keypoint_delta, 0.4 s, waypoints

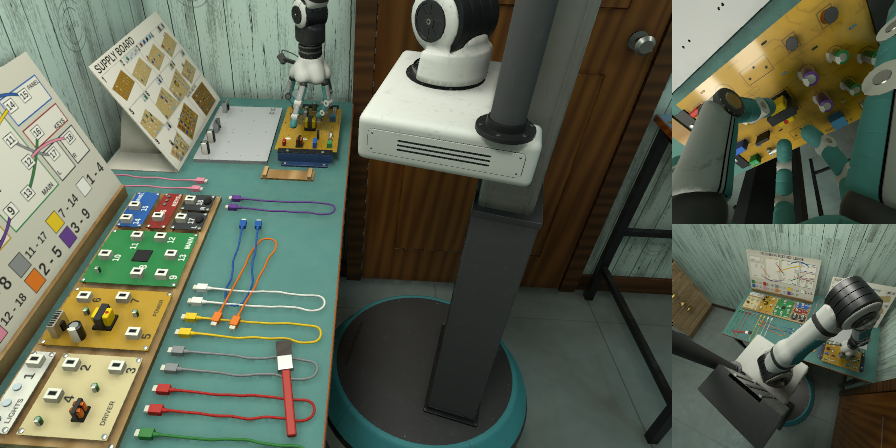R -60 598 1237, -1 100 -1, 100 1 -3, 39, tips 0 -27 146, 112 -36 130, 16 22 146, -16 23 146, -113 -36 129. Base. Camera 1461, 1 62 78, 100 -1 0

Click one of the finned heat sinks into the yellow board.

R462500520509500500491500501t500505500i501500500m496495500r502496500l501500500
